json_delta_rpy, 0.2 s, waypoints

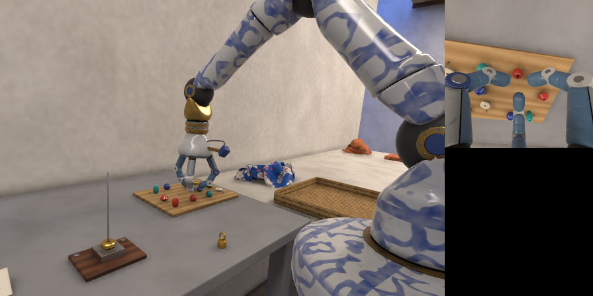R 522 145 45, 0 1 -100, 18 98 1, 27, tips 0 -22 132, 18 11 133, -19 11 132. Base. Camera -72 486 272, 80 -58 -16, -57 -82 7

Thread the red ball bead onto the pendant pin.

{"arm": {"position": {"x": 0.9, "y": -1.3, "z": -10.9}, "rotation": {"roll": -0.1, "pitch": -0.3, "yaw": 0.0}, "thumb": {"thumb_x": 0.0, "thumb_y": 0.6, "thumb_z": -0.6}, "index": {"index_x": -0.5, "index_y": -0.6, "index_z": -0.8}, "middle": {"middle_x": 0.2, "middle_y": -0.5, "middle_z": 0.2}}, "base": {"forward": 0.1, "left": -0.1, "turn_left": 0.0}}
